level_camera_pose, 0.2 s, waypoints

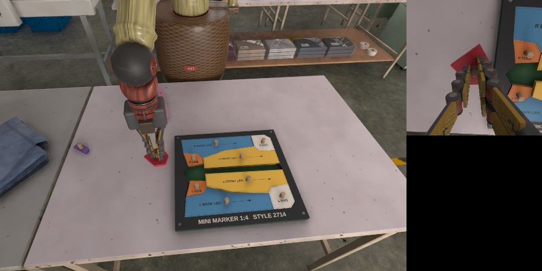R -133 504 376, -1 100 0, 98 1 18, 11. Base. Camera 1401, 1 76 65, 100 -1 0
R467626344499600500598501518011 B500500500

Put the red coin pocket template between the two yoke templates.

R470626343499600500600501490000
